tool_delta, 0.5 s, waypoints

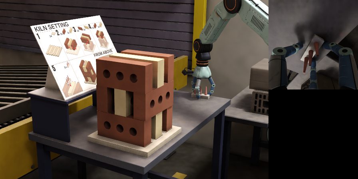R 343 615 1960, 1 100 0, 47 0 89, 65, tips 0 -41 147, 35 20 146, -35 20 146. Base. Camera 633, 0 29 96, 100 0 0

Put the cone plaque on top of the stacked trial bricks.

R501500502500500500479t500511500i491495500m509495500 B500500500
